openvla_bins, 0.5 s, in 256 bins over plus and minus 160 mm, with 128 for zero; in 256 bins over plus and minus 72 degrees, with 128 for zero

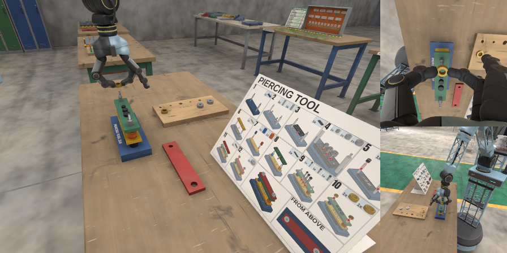R -264 -153 789, 2 83 55, 91 -24 34, 19, tips 0 -25 158, 30 96 176, 0 18 160, -30 95 176. Base. Camera 471, 1 -84 -54

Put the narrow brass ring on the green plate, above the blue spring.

126 133 130 128 128 128 8 128 128 128 128 128 128 128 128 128 128 128 128 128 128 128
